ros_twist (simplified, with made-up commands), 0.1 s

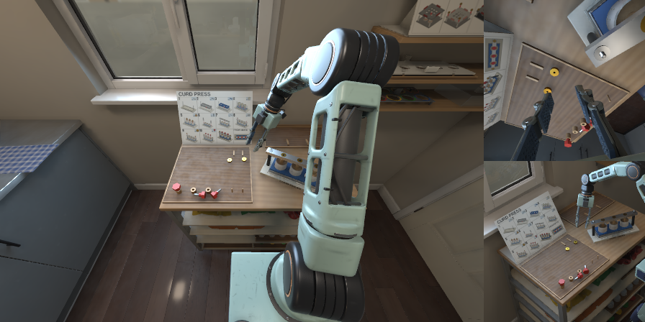R 561 86 1035, -9 34 -94, -76 -63 -15, 44. Base. Camera -2 135 1561, 65 0 -76, 1 -100 0

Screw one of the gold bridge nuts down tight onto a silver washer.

twist: {linear: {x: 0.020, y: 0.180, z: -0.109}, angular: {x: -0.62, y: -0.37, z: 0.74}}
gripper: {position: 0.044}
cmd_vel: {linear: {x: 0.000, y: 0.000}, angular: {z: 0.00}}
